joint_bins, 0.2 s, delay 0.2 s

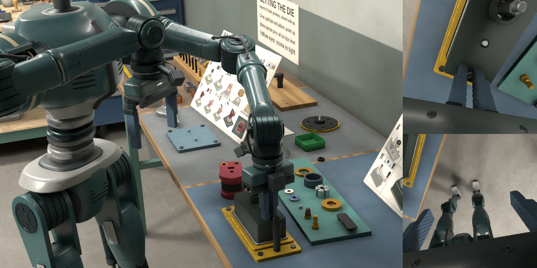R joints 105 41 -87 113 -74 97 -107, 392 -140 326, 0 0 -100, 0 -100 0, 110. L joints 82 8 -104 59 -88 73 -157, 551 44 83, 0 0 -100, 48 88 0, 9. Torso joints 511. Base. Camera 1181 -1083 832, -53 75 -39, 83 56 -6

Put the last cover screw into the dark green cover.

128 128 128 128 128 128 128 255 128 128 128 128 128 128 128 57 128 128 128 128
